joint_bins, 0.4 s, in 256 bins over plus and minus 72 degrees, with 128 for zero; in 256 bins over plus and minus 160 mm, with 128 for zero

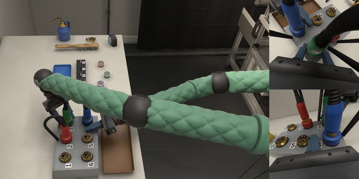R joints 64 -21 -81 61 -155 27 36, 738 648 93, 42 84 -33, 90 -45 0, 0. L joints 97 42 -130 39 -62 113 175, 835 693 103, -66 -5 -75, -8 100 0, 49. Torso joints 645. Camera 45 1106 1183, 49 -51 -71, -67 -74 8

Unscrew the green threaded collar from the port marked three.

128 128 128 128 128 128 128 0 128 127 127 127 129 128 127 136 129
